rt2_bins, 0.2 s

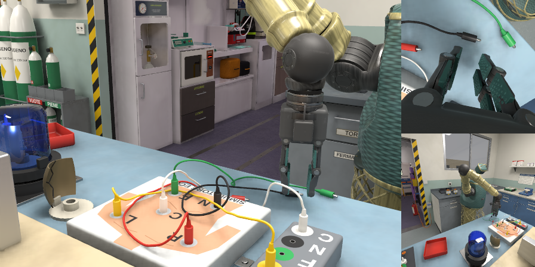R 588 -152 51, 0 0 -100, -38 92 0, 32. Base. Camera 1273 105 360, -78 -55 -29, -58 82 0

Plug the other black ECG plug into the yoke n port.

0 127 125 128 128 128 156 181 128 128 128
